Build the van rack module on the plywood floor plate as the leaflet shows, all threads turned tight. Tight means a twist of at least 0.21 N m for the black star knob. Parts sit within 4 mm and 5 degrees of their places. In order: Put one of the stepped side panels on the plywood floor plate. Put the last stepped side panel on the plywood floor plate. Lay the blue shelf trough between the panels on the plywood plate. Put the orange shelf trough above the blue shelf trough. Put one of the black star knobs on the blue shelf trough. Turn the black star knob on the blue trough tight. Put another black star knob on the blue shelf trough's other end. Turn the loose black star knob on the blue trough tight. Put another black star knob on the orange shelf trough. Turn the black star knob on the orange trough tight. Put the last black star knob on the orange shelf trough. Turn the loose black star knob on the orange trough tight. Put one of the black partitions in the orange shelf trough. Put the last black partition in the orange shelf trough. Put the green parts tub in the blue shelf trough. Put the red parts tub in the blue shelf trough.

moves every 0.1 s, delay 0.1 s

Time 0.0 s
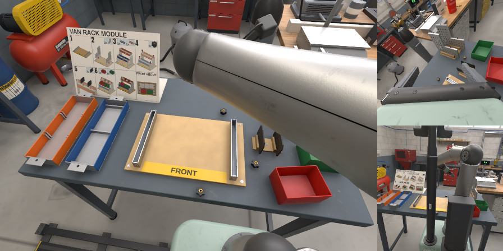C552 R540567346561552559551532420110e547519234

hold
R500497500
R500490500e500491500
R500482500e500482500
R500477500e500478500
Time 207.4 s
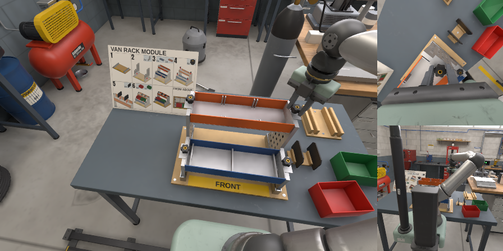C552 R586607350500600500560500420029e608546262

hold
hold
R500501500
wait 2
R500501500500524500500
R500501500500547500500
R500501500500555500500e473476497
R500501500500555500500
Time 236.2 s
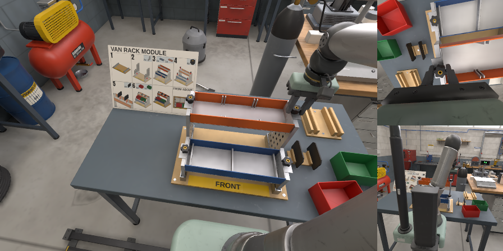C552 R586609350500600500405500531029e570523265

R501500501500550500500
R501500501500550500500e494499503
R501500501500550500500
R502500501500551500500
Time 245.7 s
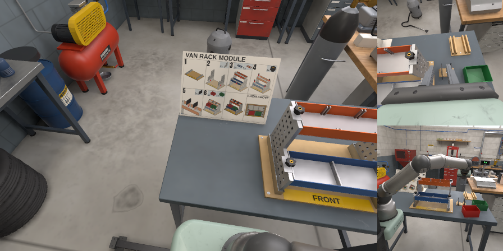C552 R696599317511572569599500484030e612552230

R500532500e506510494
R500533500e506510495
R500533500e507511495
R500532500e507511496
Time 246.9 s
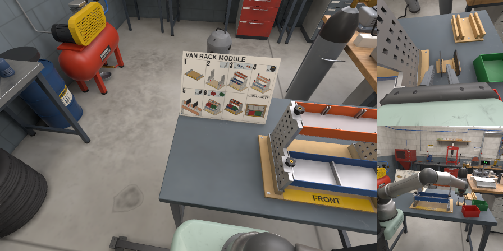C552 R696642319511572569599500485030e622568226

R501510506
R501504503
hold
R500500500
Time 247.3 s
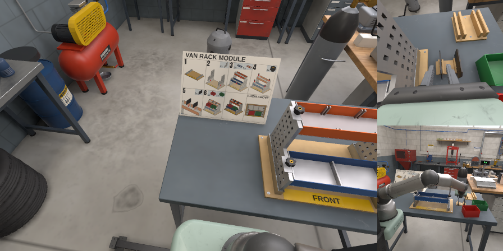C552 R696645322511572569599500485030e624571228

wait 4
R501500500
hold
hold
hold
R501506505
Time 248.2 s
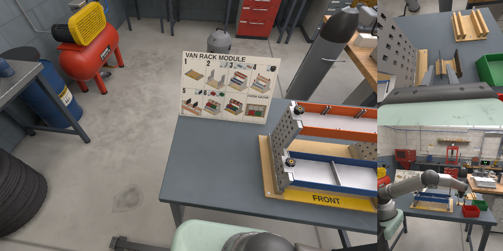C552 R696645322511572569599500485030e624571228

R502513510e507512505
R503520513
R503522514
R502521515
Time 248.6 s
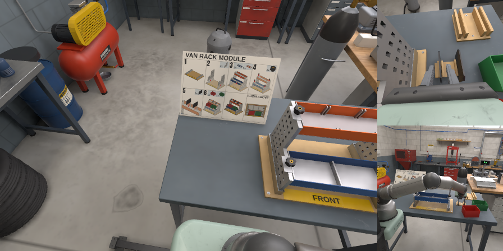C552 R697652326511572569599500485030e626575231

R501520514
R501514511
R501509508
R501504503500500500500
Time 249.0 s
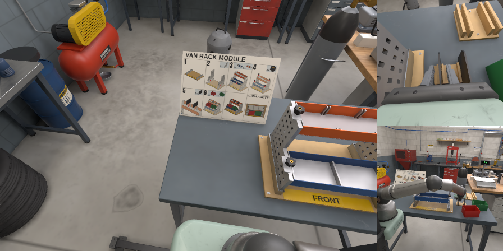C552 R698659331511572569599500485030e629581235

hold
R500500500
R500500500500500500470
hold
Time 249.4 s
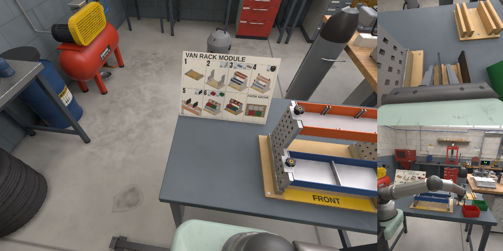C552 R698660332511572569599500485029e630581236

R500500500
hold
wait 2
R500494500
R500487500
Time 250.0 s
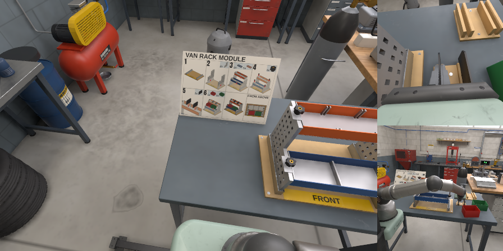C552 R698660332511572569599500485003e630581236

R500477500
R499468500
R495461501e490478498
R492456502e488476497
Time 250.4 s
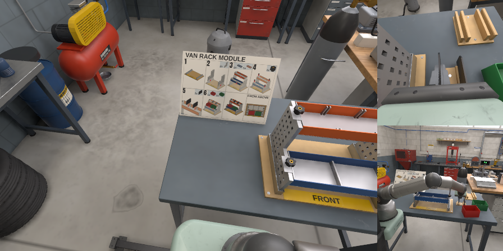C552 R698650332511572569599500485003e628575237

R490452502
R488449502
R486448503
R485448503e482472500
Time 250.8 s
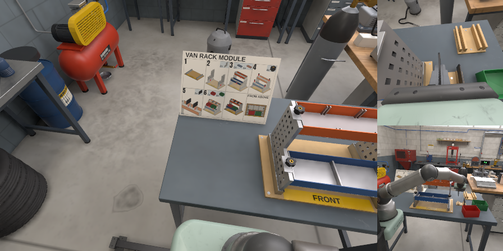C552 R694629333511572569599500484003e621563236

R485449503e482475499
R485449503
R483449504
R481451504
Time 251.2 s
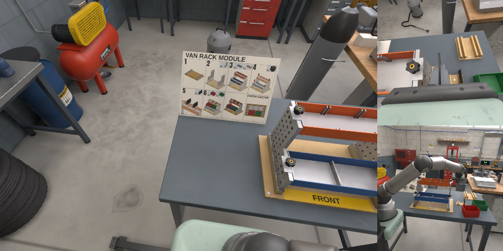C552 R687607334511572569599500485003e612551236

R475459505e478479500
R468469506
R459483508
R451493510
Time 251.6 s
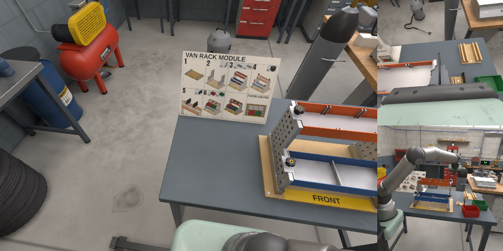C552 R676588336511572569599500485003e601540237

R448501510e468478495
R447504509e469481495
R448505509
R447505510
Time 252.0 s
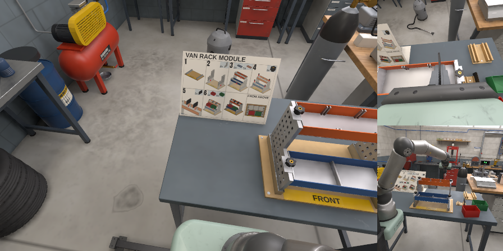C552 R654588341511572569599500484003e587530235

R447505511
R449506510e470489501
R453508509
R460510507
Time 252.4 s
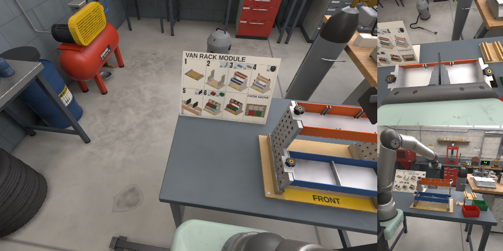C552 R631590345511572569599500484003e571523236

R472510505
R485509503
R494506501
R498502501
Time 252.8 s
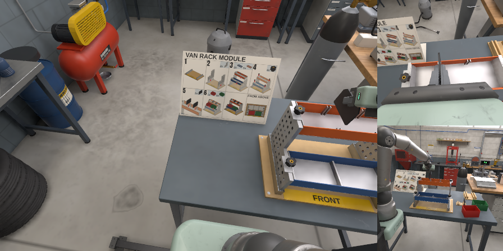C552 R618594348511572569599500485003e565521236

hold
hold
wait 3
R500502500
R500505500
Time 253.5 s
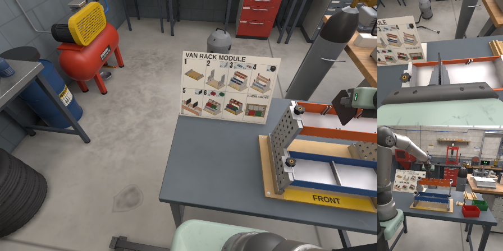C552 R617595348511572569599500485003e565521236

R500509500
R500512500
R500514500
R501514500
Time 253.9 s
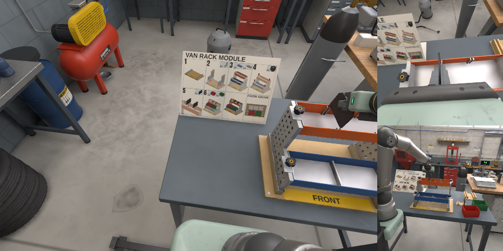C552 R617599348511572569599500485003e567522237

R500515500
R500515500
R500514500
R500512499
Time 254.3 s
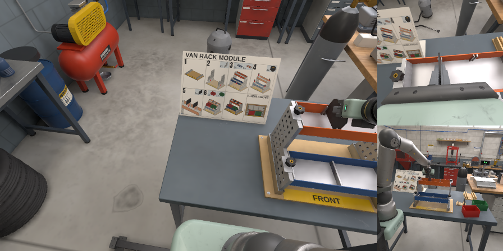C552 R617605348511572569599500485003e571523237

R500509500
R500506500
hold
hold
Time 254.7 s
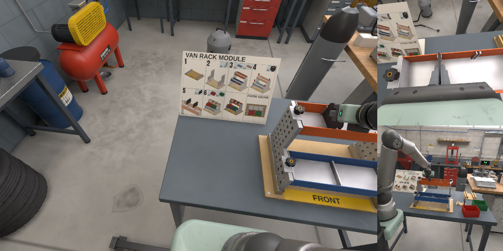C552 R618609348511572569599500485003e574524238

R500502500500500500521
hold
hold
R500500500
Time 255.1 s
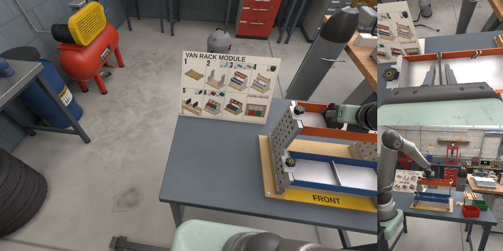C552 R618609348511572569599500485024e574524238

R500497498
R499492494
R499485489
R499478484e484498482
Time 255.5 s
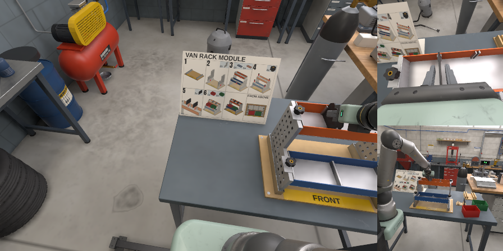C552 R617608347511572569599500485024e572523236

R505476481500500500506e487500480
R514480480e493502483
R526488483
R537497486
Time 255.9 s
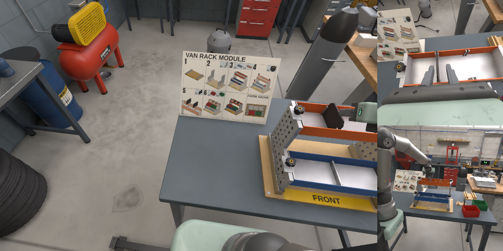C552 R620599339511572569599499484030e567523229

R545503487
R549506488
R550507488e535516497
R551507488e535518496
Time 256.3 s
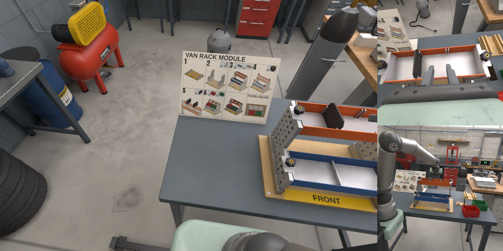C552 R638599333511572569599500485030e577527227

R550507487e533518498
R549506488e532519499
R550507488e532521500
R550509488500501500500e531523502
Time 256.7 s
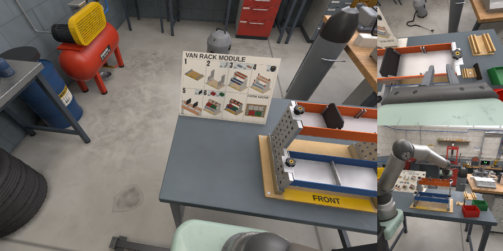C552 R661602328510572569599500485030e592536226

R546513489e530525502
R543520490
R540527490
R537533491
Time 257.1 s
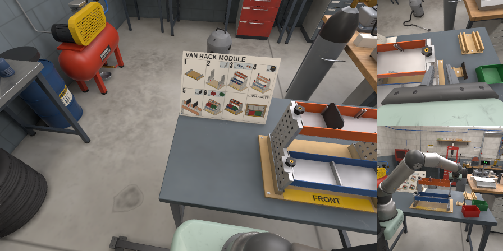C552 R681608322510572569599500485030e606547227

R535536492
R534538492
R534538492e525536504
R533537493e524538505
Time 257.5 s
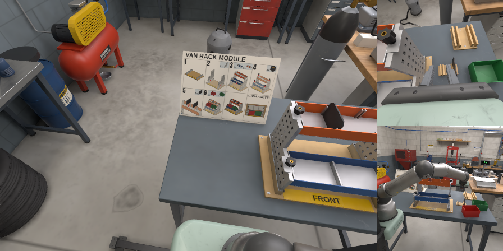C552 R697624318510572569599500485030e618561229

R529535496
R523532500
R516526504
R509520507
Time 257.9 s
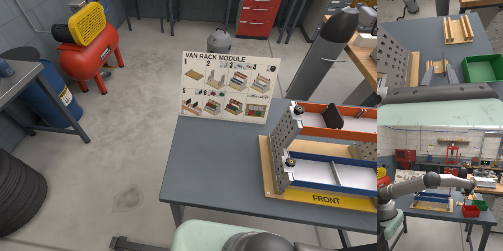C552 R710639317511572569599500485030e627576232

R503512507
R501505504
hold
R500500500
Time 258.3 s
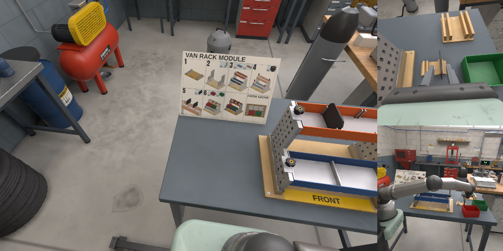C552 R712645319511572569599500484030e630581235

hold
hold
R501507504
R501514509
R501520513
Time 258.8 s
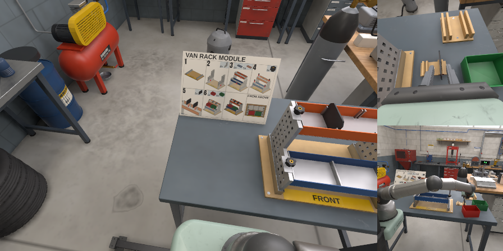C552 R712647320511572569599500484030e630581236

R502521514
R503521514
R502520514e506517510
R501515511
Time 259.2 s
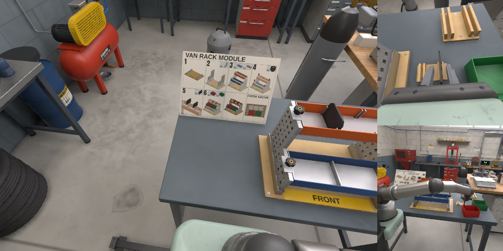C552 R713656326511572569599500484030e632587241

R501509508
R501504504
hold
hold
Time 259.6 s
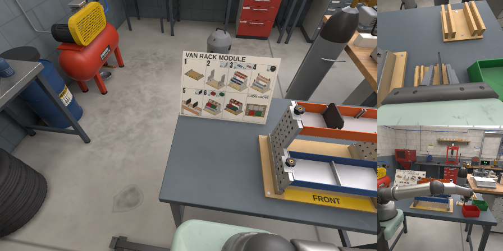C552 R714660329511572569599500484030e634591243

R499499500500500500470
hold
R500500500
hold
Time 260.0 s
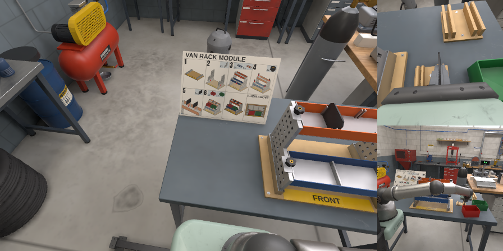C552 R713660329511572569599500484003e634591243

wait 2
R500494500
R500486500
R499476500
R497469500
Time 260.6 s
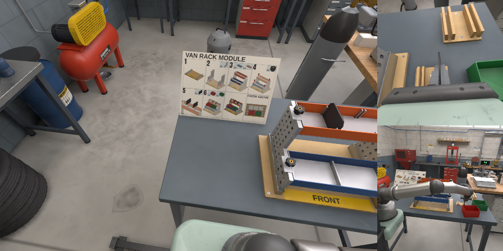C552 R713657329511572569599500484003e633589243

R492461501
R487457503e489471494
R481454504e486467492
R476453505500499500500e483464492
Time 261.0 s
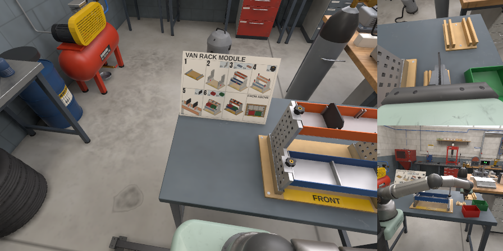C552 R710641330511572569599500484003e630578242

R473452505e481463494
R473452506e479464495
R474453506e478466497
R474453506e478468498
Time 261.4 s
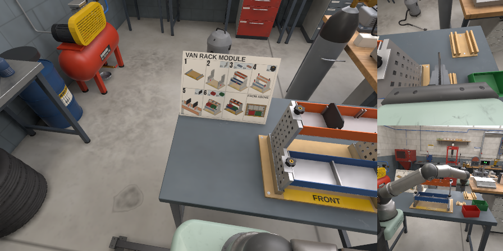C552 R699620332511572569599500485003e621562239

R473452506e477470499
R473453505e476472499
R470457506e474473499
R466463507e473474499
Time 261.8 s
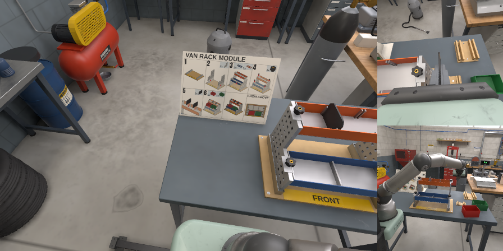C552 R687599335511572569599500485003e610548238

R459475509e471474497
R454487510e469475496
R450499510e468477496
R449507510e469480496
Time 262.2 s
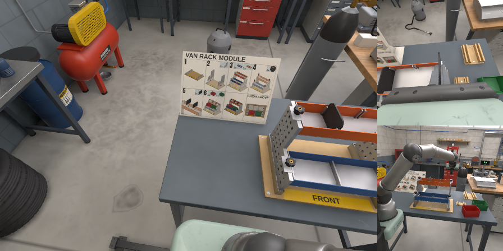C552 R670588339511572569599500485003e597537237

R452511510e473484497
R459513508
R471514506
R483512503
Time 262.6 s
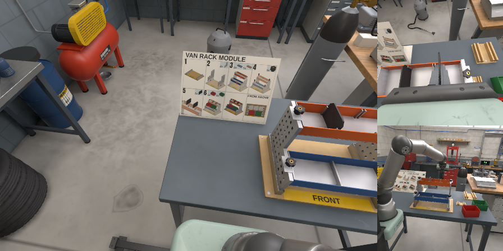C552 R649592343511572569599500485003e585529236

R493507501
hold
R500501500
hold
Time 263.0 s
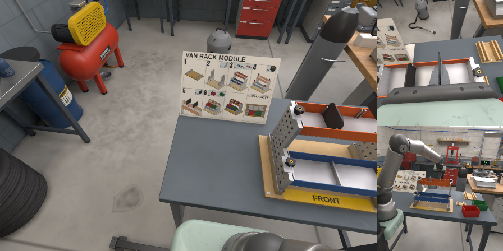C552 R645595344511572569599500485003e583528236

hold
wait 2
R500502500
R500504500
R501508500
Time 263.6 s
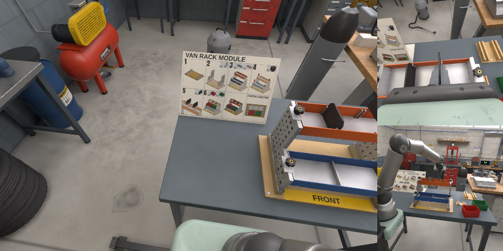C552 R645596344511572569599500485003e583528236

R501512500
R500514500
R500514501
R500515500
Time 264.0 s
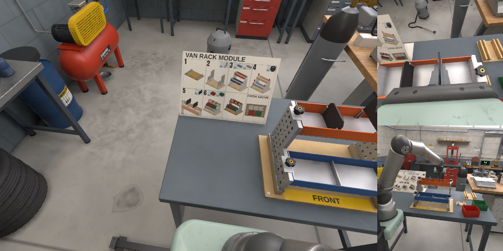C552 R645600344510572569599500485003e585529236

R500516500
R500514500
R500512500
R500509500
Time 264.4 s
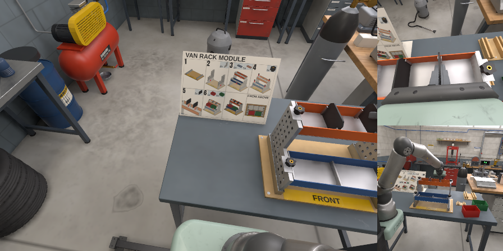C552 R645607344511572569599500485003e588531236

R500506500
hold
hold
R500502500500500500521
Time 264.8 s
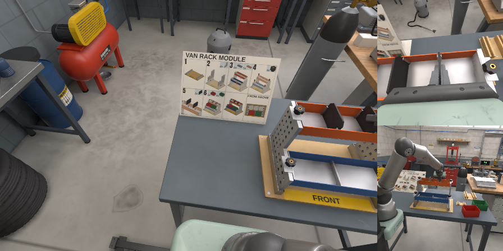C552 R645609344511572569599500485003e590532236

hold
hold
hold
R499497498e500501497
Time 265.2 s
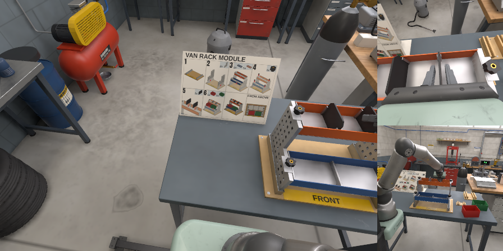C552 R645610344511572569599500485024e590532236

R499493496
R499487491
R498480486
R498476484
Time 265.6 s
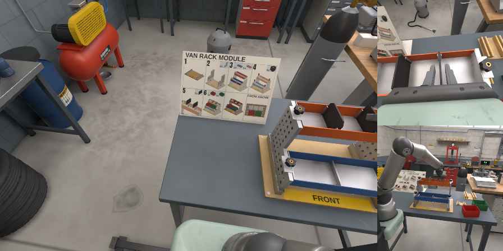C552 R644605341511572569599500485024e588531234

R498475485
R498478488
R499482492e491497494
R500489497
